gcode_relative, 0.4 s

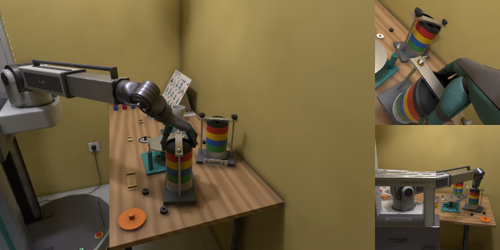R 517 -596 982, -1 0 -100, 100 -10 -1, 93, tips 15 -9 122, 21 100 120, 4 99 123, -13 95 120, -28 95 102. Base. Camera 204 -1240 1376, 43 80 -40, 88 -48 0

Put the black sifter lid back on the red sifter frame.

G91 G1 X1.0 Y-0.1 Z0.4 A0.0 B0.0 C0.0 S92.6
M100 (thumb) 1.1 -10.3 -1.0
M100 (index) 0.6 6.9 -1.5
M100 (middle) 0.1 8.6 -0.7
M100 (ring) -0.4 3.9 -0.7
